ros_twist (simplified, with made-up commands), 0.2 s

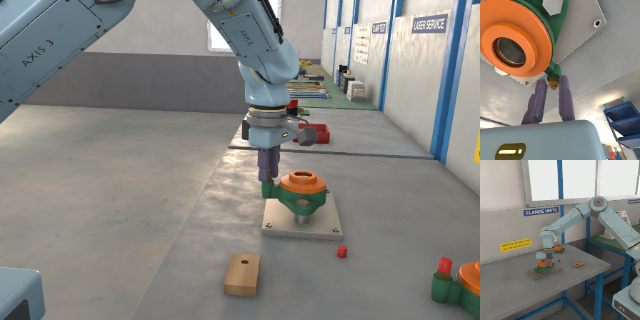R 380 -423 75, 0 -1 -100, -87 49 0, 21. Camera -343 -457 313, 95 11 -28, 12 -99 2

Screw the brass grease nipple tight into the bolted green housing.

twist: {linear: {x: 0.001, y: -0.011, z: 0.000}, angular: {x: 0.00, y: 0.00, z: 0.95}}
gripper: {position: 0.021}
